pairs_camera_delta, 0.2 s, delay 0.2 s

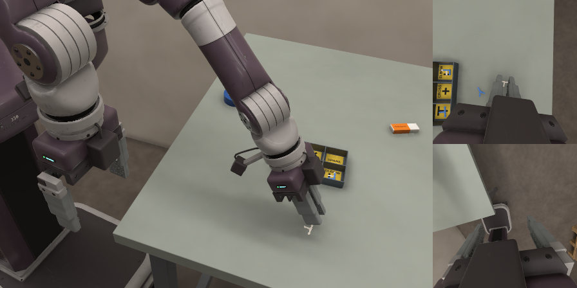R -164 66 564, -1 73 68, -45 60 -66, 94. L 171 122 735, 44 78 43, -44 61 -66, 14. Camera 632, 1 -73 -68

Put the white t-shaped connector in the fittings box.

R: position x=+0 y=+0 z=+0 rotation rx=-0.1 ry=+0.0 rz=+0.0 | L: position x=-2 y=+3 z=-2 rotation rx=-0.3 ry=+0.7 rz=-0.2
